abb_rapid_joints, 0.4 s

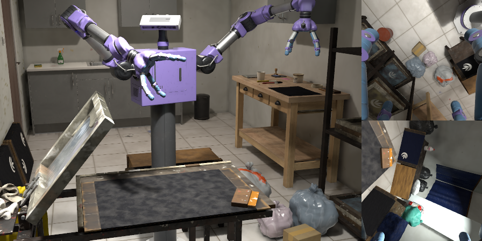R joints 1 138 122 17 26 129, 588 -216 510, 60 64 -48, 70 -13 71, 195, tips 0 -133 163, 133 0 164, 0 133 164, -133 0 164. L joints 1 131 71 -98 130 -151, 432 662 578, 0 0 -100, 0 -100 0, 195, tips 0 110 179, 110 0 179, 0 -110 179, -110 0 179. Camera 2273 -980 795, -87 42 -25, 44 90 -1
T_ROB_R: MoveAbsJ [0.5,138.0,121.6,16.6,26.5,129.4], vmax, fine, tool0;
T_ROB_R: g_MoveTo 195.4;
T_ROB_R: Set_thumb [0.0,-132.9,162.6];
T_ROB_R: Set_index [133.1,0.0,164.0];
T_ROB_R: Set_middle [0.0,133.2,164.0];
T_ROB_R: Set_ring [-133.1,0.0,164.0];
T_ROB_L: MoveAbsJ [1.0,130.7,71.1,-97.9,129.6,-151.3], vmax, fine, tool0;
T_ROB_L: g_MoveTo 195.4;
T_ROB_L: Set_thumb [0.0,109.8,178.8];
T_ROB_L: Set_index [109.9,0.0,178.8];
T_ROB_L: Set_middle [0.0,-109.9,178.8];
T_ROB_L: Set_ring [-109.9,0.0,178.8];

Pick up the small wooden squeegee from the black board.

T_ROB_R: MoveAbsJ [3.7,129.7,130.2,36.8,7.3,126.0], vmax, fine, tool0;
T_ROB_R: Set_thumb [0.0,-132.4,162.3];
T_ROB_R: Set_index [132.9,0.0,163.8];
T_ROB_R: Set_middle [0.0,132.9,163.8];
T_ROB_R: Set_ring [-132.9,0.0,163.8];
